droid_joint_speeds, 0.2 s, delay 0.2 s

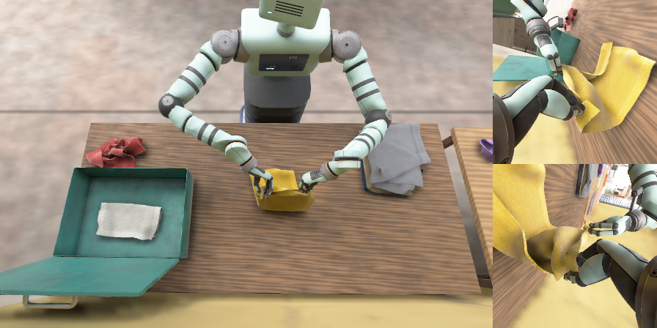R joints 80 58 -67 104 58 -35 -18, 635 -78 170, 82 1 -57, -1 100 1, 0, tips 13 29 105, 18 41 105, 3 42 105. L joints 71 41 -34 87 103 -86 -22, 615 84 170, 37 0 -93, -3 100 -1, 0, tips 10 -34 104, 17 -34 102, 4 -43 105. Torso joints 184. Base. Camera 854 -129 1135, -33 -1 -94, -1 100 -1

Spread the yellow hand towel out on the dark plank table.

[0.00, -0.01, 0.00, 0.00, -0.01, 0.00, 0.01, 1.00, 0.000, 0.000, 0.000, 0.000, 0.000, 0.000, 0.000, 0.000, 0.000, 0.00, -0.01, 0.00, -0.02, 0.00, 0.00, -0.01, 1.00, 0.000, 0.000, 0.000, 0.000, 0.000, 0.000, 0.000, 0.000, 0.000, 0.000, 0.000, 0.000, 0.00]
